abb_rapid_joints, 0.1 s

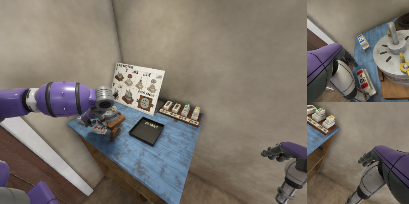R joints 90 55 -50 141 -126 102 -111, 434 -162 983, 0 0 -100, 100 0 0, 96, tips 15 -12 123, 21 106 124, 4 106 125, -13 107 122. L joints 130 89 -116 119 60 -106 142, 339 486 881, 0 0 -100, 36 -93 0, 45, tips 15 -6 124, 15 -88 126, 6 -44 74, -10 -40 66. Torso joints 389. Base. Head 31 35. Camera 175 46 1286, 70 43 -57, 52 -85 0
T_ROB_R: MoveAbsJ [90.1,54.9,-50.4,140.6,-126.4,101.7,-111.1], vmax, fine, tool0;
T_ROB_R: g_MoveTo 96.0;
T_ROB_R: Set_thumb [14.9,-12.0,123.1];
T_ROB_R: Set_index [21.1,105.6,124.2];
T_ROB_R: Set_middle [3.9,106.3,125.3];
T_ROB_R: Set_ring [-12.6,106.7,121.6];
T_ROB_L: MoveAbsJ [130.2,88.7,-115.7,119.3,60.3,-106.5,142.1], vmax, fine, tool0;
T_ROB_L: g_MoveTo 44.8;
T_ROB_L: Set_thumb [14.8,-5.8,124.5];
T_ROB_L: Set_index [14.8,-87.7,125.6];
T_ROB_L: Set_middle [6.2,-43.5,74.2];
T_ROB_L: Set_ring [-9.9,-40.0,66.2];
Set_torso [389.1];
Set_base [0.0,0.0,0.0];
Set_head [31.4,34.5];

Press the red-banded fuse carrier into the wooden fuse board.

T_ROB_L: MoveAbsJ [128.1,88.1,-116.8,118.4,59.1,-103.7,142.9], vmax, fine, tool0;
T_ROB_L: g_MoveTo 44.7;
T_ROB_L: Set_thumb [14.6,-5.9,124.5];
T_ROB_L: Set_middle [6.2,-43.1,74.2];
T_ROB_L: Set_ring [-9.9,-40.1,65.5];
Set_base [0.0,0.3,0.0];
